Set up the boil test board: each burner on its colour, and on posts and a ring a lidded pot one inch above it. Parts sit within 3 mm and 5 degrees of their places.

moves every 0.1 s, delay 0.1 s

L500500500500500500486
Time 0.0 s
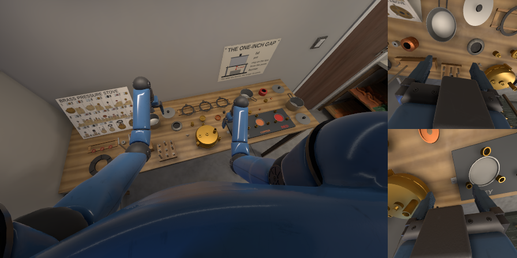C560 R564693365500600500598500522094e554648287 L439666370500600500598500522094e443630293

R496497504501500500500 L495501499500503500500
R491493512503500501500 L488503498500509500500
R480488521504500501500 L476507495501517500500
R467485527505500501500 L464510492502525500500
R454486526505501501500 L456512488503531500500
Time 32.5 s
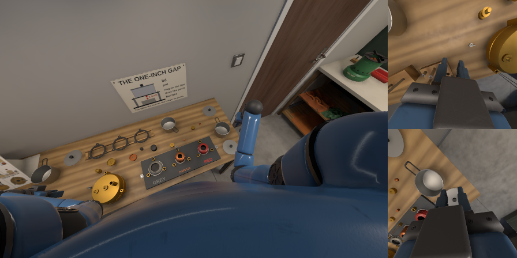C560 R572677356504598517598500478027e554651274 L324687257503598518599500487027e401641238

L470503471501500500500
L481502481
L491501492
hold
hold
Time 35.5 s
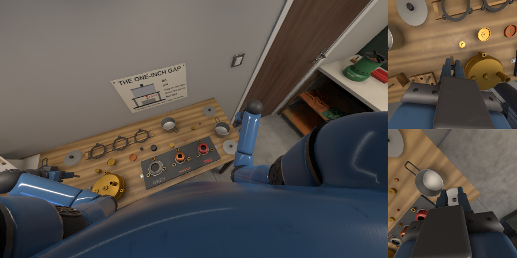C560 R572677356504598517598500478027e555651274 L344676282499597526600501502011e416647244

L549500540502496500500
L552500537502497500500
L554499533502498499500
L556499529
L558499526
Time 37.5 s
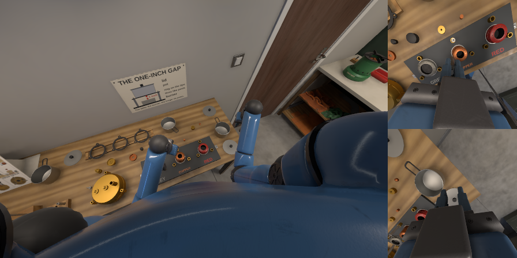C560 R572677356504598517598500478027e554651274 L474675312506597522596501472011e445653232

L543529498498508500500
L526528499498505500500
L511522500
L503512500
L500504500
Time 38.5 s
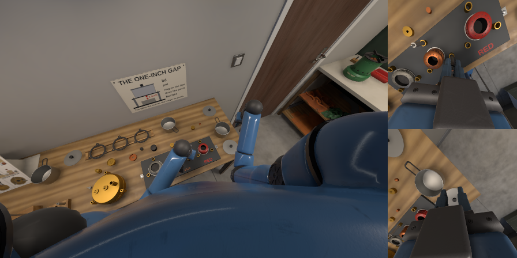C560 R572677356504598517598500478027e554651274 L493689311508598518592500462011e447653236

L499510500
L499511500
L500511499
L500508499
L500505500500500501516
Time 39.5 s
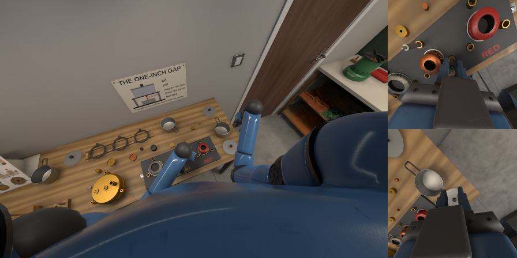C560 R572677356504598517598500478027e554651274 L493697311507598518592500462026e446653235

L500498500
L500490500
L500481499
L496478498
L490478496499500500500
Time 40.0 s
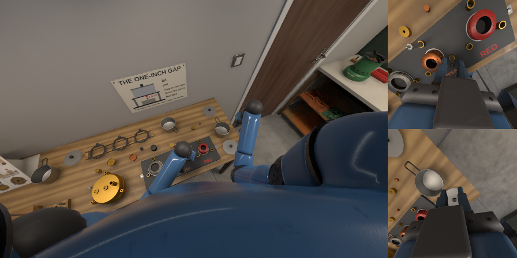C560 R572677356504598517598500478027e554651274 L493692311507598518592500462027e446653235

L474483494499499501500
L459488493499498501500
L447492492500498500500
L441494492501497499500
L438495493501497500500
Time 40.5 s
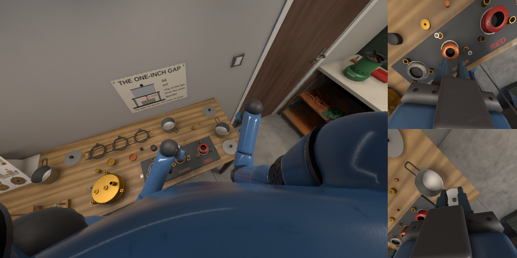C560 R572677356504598517598500478027e554651274 L476684308507598517593500464027e443652228

L438496495501497500500
L439497495502497500500
L438497496502497501500
L438497496502497501500
L438498496502497500500
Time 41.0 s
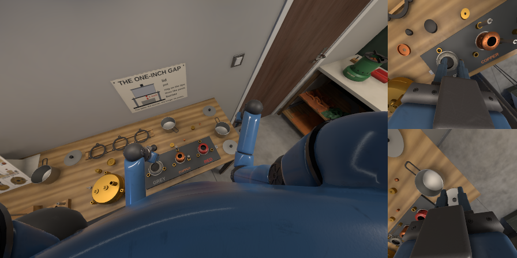C560 R572677356504598517598500478027e554651274 L442681305507598520595499469027e448651218

L437499496502497500500
L436498495502497501500
L437499493502497501500
L438499492
L438499489501498500500
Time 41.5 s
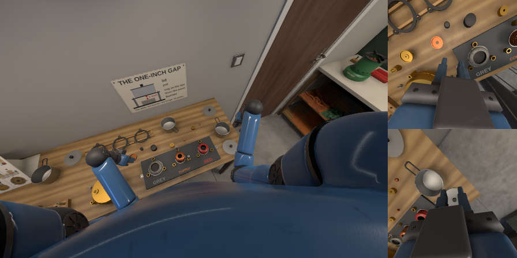C560 R572677356504598517598500478027e554651274 L408680302507597525597500474027e450652228

L438499486502498500500
L439500484
L440501480501499500500
L442501476502499500500
L444501473502500501500
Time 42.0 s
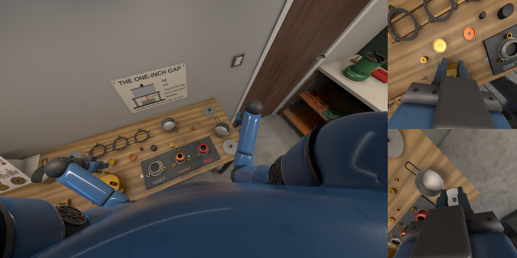C560 R572677356504598517598500478027e554651274 L375680293508596528597499476027e435652239

L447502469501501501500
L449503464501502500500
L454503459501502500500
L458504454501503500500
L463505451500504501500
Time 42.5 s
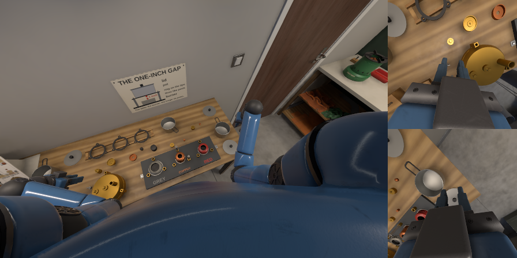C560 R572677356504598517598500478027e555651274 L347682275509595531597500474027e417648240

L466505448500504501500
L467505447499504501500
L466506448498504501500
L465507448497504501500
L465506448496504502500
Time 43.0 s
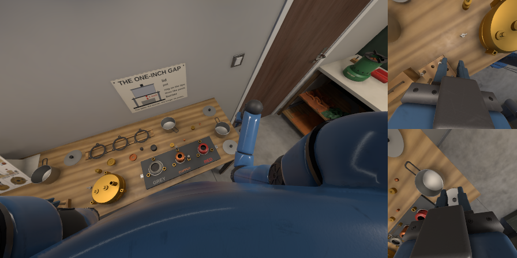C560 R572677356504598517598500478027e554651274 L328685247511595530594500466027e400641232

L466506452494503503500
L469506458493502503500
L476504469493501503500
L483502480494500503500
L492501491
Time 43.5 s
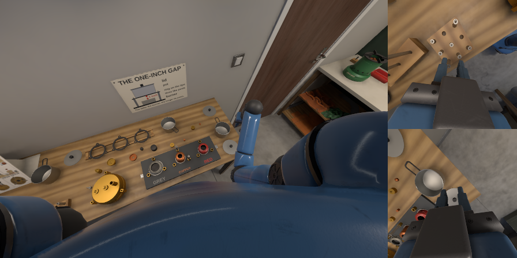C560 R572677356504598517598500478027e555651274 L311688222509597521592500462027e385628224

L497500498
L500500501499500500500
L500500501
L500502500
L500511501
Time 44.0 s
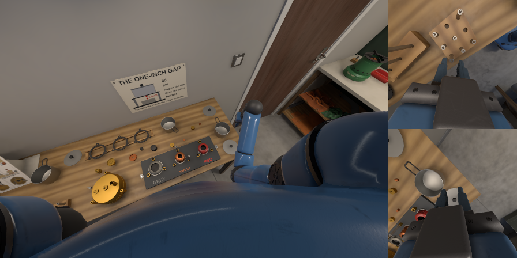C560 R572677356504598517598500478027e554651274 L309689220507598517592500462027e383627223

L500519501
L501523501
L500521501500501501473
L500512500
L500503500500500500500
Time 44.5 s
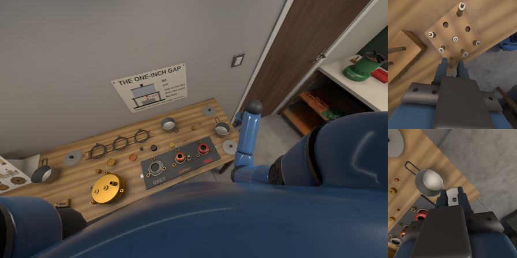C560 R572677356504598517598500478027e555651274 L309698220507598518592500461027e382626223

hold
hold
hold
L500498500
L500490500
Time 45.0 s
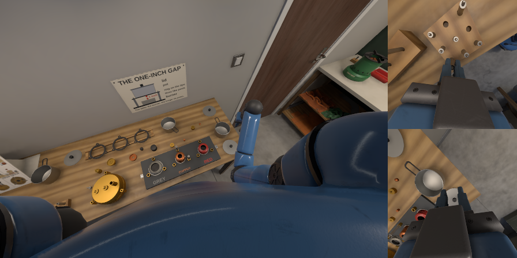C560 R572677356504598517598500478027e554651274 L309699220507598518592500461011e382626223

L500480501
L502468505500499500500
L505460512500498500500
L511461526501496499500
L518467540503494498500
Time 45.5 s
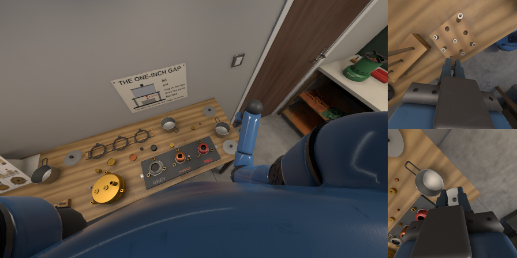C560 R572677356504598517598500478027e555651274 L310686223507598517593500463011e385629225

L523479549504493498500
L525489554505492498500
L527497556505491498500
L528502556505491498500
L528505555506492499500
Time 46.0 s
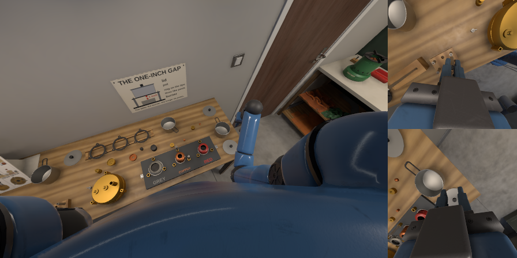C560 R572677356504598517598500478027e555651274 L322676249506597525597500476011e396638234

L529507554506492499500
L534507552505493499500
L538507548504494499500
L542506543503495499500
L546504538502496500500
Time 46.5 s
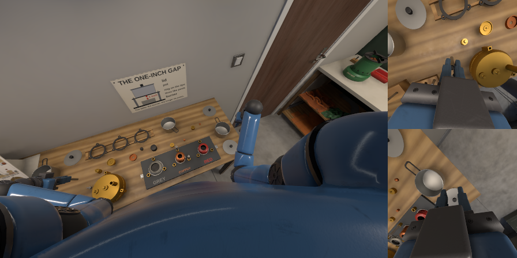C560 R572677356504598517598500478027e555651274 L339679278503594534600500490011e413646241

L551503532
L554502526
L556501521500501499500
L558501516499503499500
L560500511498504500500
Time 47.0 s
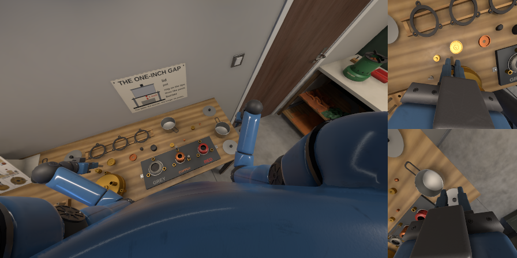C560 R572677356504598517598500478027e554651274 L368681295502594535600500494011e434652240

L560499508498504500500
L560498504497505500500
L561497501496506500500
L561497498496507500500
L561498496496507500500
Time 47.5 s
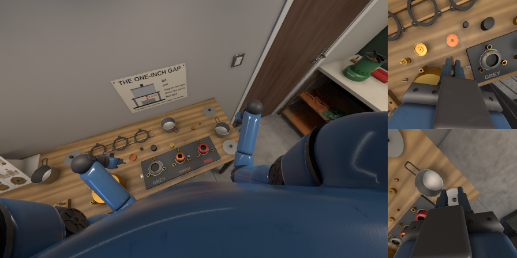C560 R572677356504598517598500478027e554651274 L401680299503596529599501485011e451652228

L561498496496507500500
L560499497497507500500
L560501498497507500500
L560502499496507500500
L561505500496507500500
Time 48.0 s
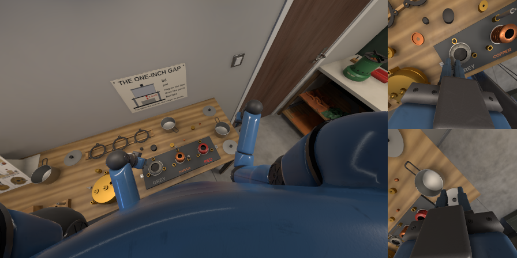C560 R572677356504598517598500478027e554651274 L435679298505597522596501473011e451650213

L560508502497506500500
L555512505498506499500
L547516507499505499500
L532517508500503499500
L517515508501502499500
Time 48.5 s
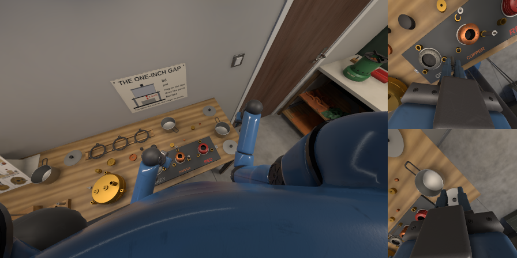C560 R572677356504598517598500478027e554651274 L465685299506598517593500463011e440651216

L507509505
hold
hold
hold
L500503501
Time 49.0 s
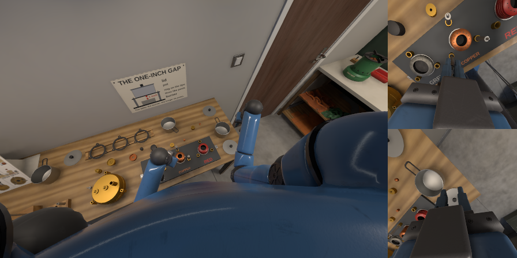C560 R572677356504598517598500478027e555651274 L470689301508598518592500461011e440651218

L500506502501500501500
L500509501
L501511500
L500512499
L500511499
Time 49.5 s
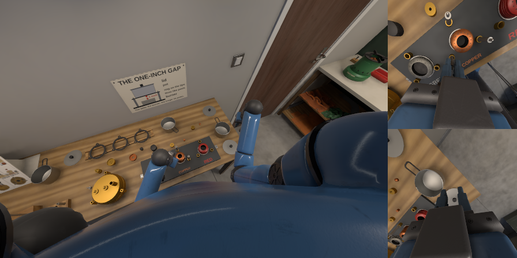C560 R572677356504598517598500478027e554651274 L470693302507598518592501461011e440651217

L500508500
L500504500499500500516
L500501500
L500501500500500500500
hold
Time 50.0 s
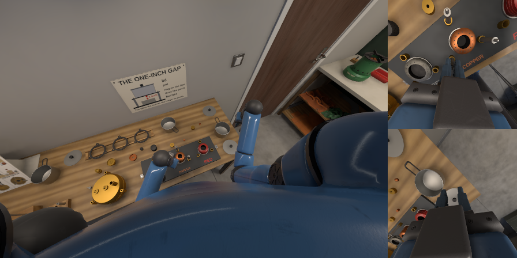C560 R572677356504598517598500478027e554651274 L470696302507598518592501461011e439651217

hold
hold
L500498500
L500489500
L499480500
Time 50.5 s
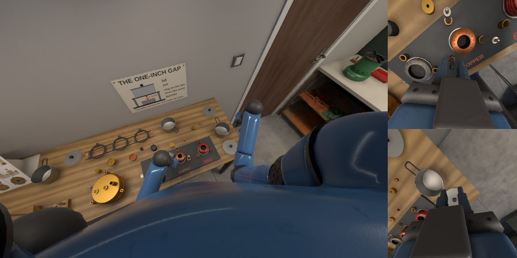C560 R572677356504598517598500478027e554651274 L470696302507598518592501461027e439651217

L495479498
L489482497499500500500
L473486494498500501500
L457490493498500501500
L445493493
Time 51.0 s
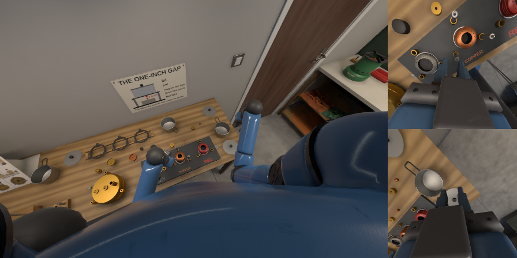C560 R572677356504598517598500478027e554651274 L463687300507598517592500461027e441651216

L439495495499499501500
L436496499
L436497502
L436498503501499500500
L435499504
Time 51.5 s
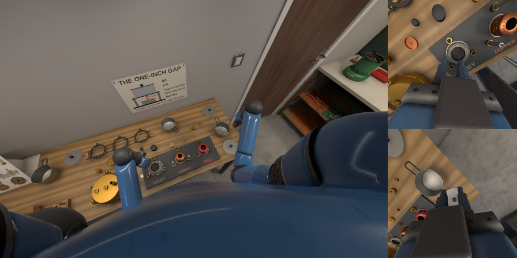C560 R572677356504598517598500478027e554651274 L431684299507599516592500462027e451651218

L435500503501499501500
L435500502501500500500
L436501499501500500500
L436501495501499501500
L437501490502499501500
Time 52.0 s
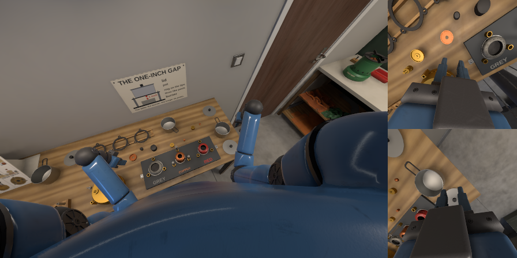C560 R572677356504598517598500478027e554651274 L396684299508598518593499463027e444653235

L437502485502500500500
L439502480
L441503475
L444504469501500500500
L447505464
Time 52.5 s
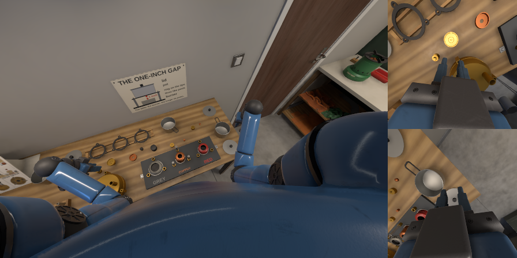C560 R572677356504598517598500478027e554651274 L363685290509597521593500463027e426650243

L450505461
L452506458500501501500
L454507456499501501500
L456508454
L461509454498500501500
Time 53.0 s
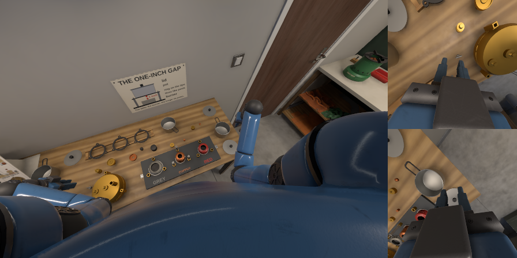C560 R572677356504598517598500478027e554651274 L336688268509597522592500462027e408644241

L467510457497500502500
L477508466497500502500
L486505477
L493502489498500501500
hold
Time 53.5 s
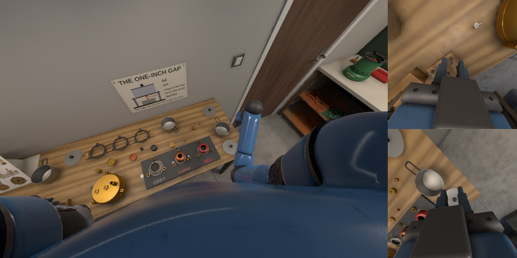C560 R572677356504598517598500478027e555651274 L320692248508598519592500462027e396638235

hold
hold
L501506501
L501513501
L501518501
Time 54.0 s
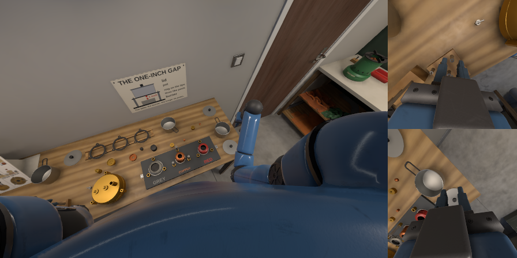C560 R572677356504598517598500478027e554651274 L320693248507598517592500462027e395637235

L500519500
L500517500
L500513500500500500473
L500507500
hold
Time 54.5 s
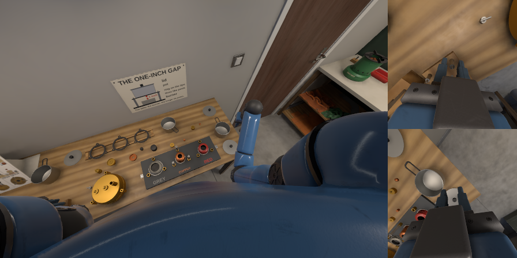C560 R572677356504598517598500478027e555651274 L320703248508598517592499461027e395637235

hold
hold
hold
hold
hold
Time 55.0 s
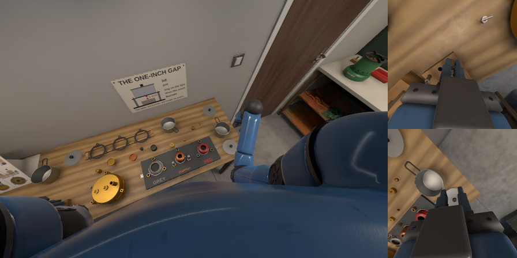C560 R572677356504598517598500478027e554651274 L320703248508598517592500461011e395637235

L500498500
L500490500
L501480501
L506469508
L513463518500499501500
L522467531500498500500
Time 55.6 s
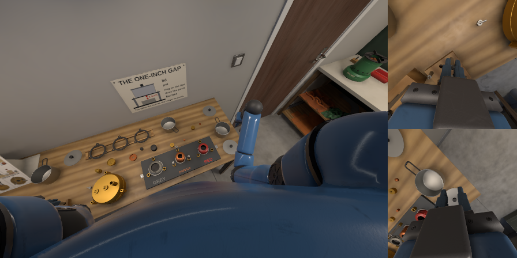C560 R572677356504598517598500478027e555651274 L321695249507598517592500462011e397638236

L530475543500498499500
L535485548501498499500
L537494550501498499500
L537500550501497499500
L537504549502497499500
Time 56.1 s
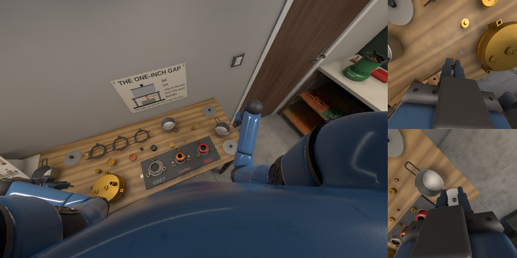C560 R572677356504598517598500478027e554651274 L337683272506598518594500465011e409644243

L539506548502498499500
L542506546501498499500
L545505542501498500500
L547504539502498500500
L550503535
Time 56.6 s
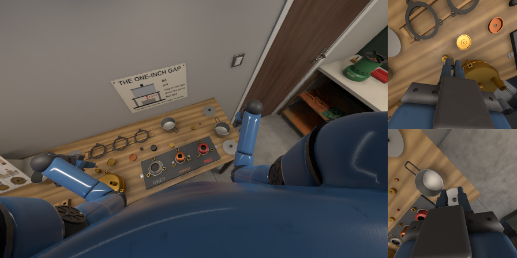C560 R572677356504598517598500478027e555651274 L359686298506598519595500470011e423649247

L553502532
L554501529
L555500526501500499500
L557499523
L558498521
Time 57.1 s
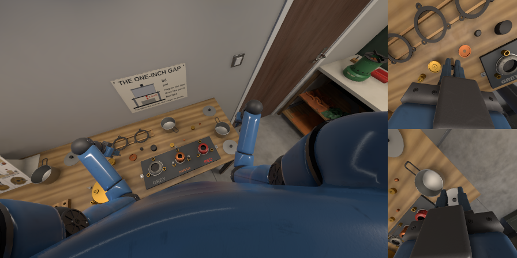C560 R572677356504598517598500478027e554651274 L388687315506598521596501471011e436651245

L559497519501501499500
L559497517501502499500
L560497515
L560496513500502500500
L561495512
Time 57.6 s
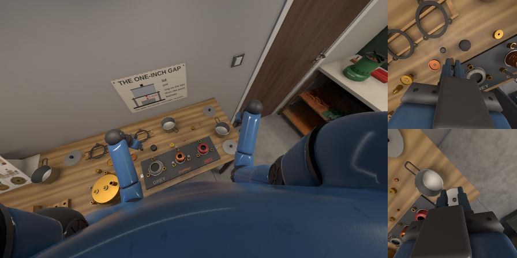C560 R572677356504598517598500478027e554651274 L421686325506597521595501470011e443652241

L561495511500502499500
L561496510500502499500
L561497510500502499500
L561498511500502499500
L561499511499502499500
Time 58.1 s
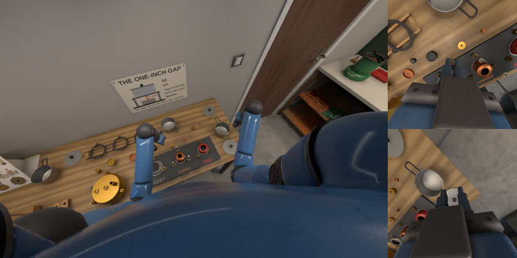C560 R572677356504598517598500478027e554651274 L455683331507598521594501466011e446652243

L561501511499502500500
L561502512500502500500
L561505512500502499500
L559508512499502499500
L555512512499502500500
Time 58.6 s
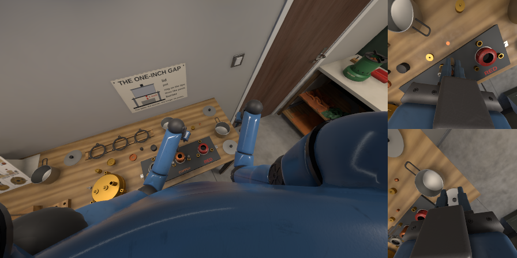C560 R572677356504598517598500478027e554651274 L488685337507598520593500463011e454650254

L548515511
L534515508
L520512506499500500500
L509507503
hold
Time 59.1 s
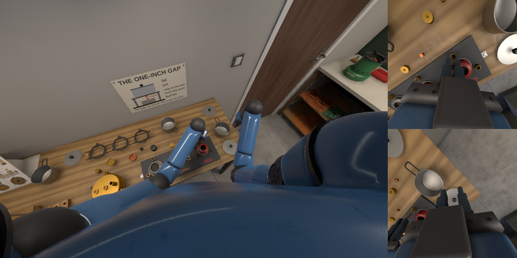C560 R572677356504598517598500478027e554651274 L510692342507598518593500462011e464645264

hold
hold
L500503501
L500506502501500500500
L500509501
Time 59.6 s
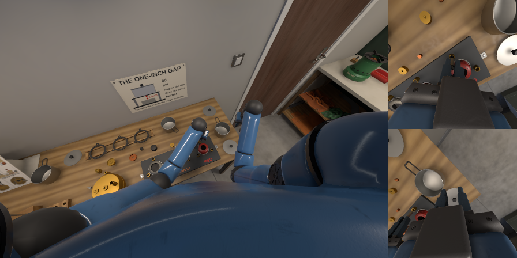C560 R572677356504598517598500478027e554651274 L511693342507598517593500462011e465645264

L500511500
L500511500
L500511500
L500508500
L500504500500500500516
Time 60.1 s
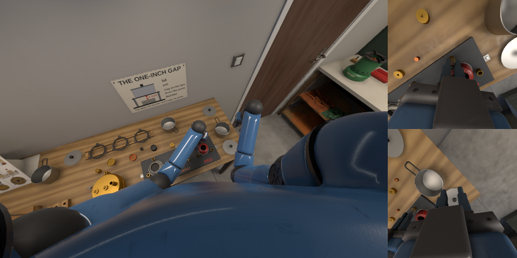C560 R572677356504598517598500478027e554651274 L511699342507598518593500462011e465645264

L500501500
hold
hold
hold
hold
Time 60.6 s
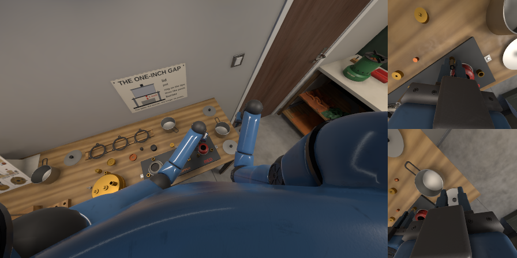C560 R572677356504598517598500478027e554651274 L511700342507598518593500462023e465645264

L500498500
L500490500
L499481499
L496477496
L491477491499500500500
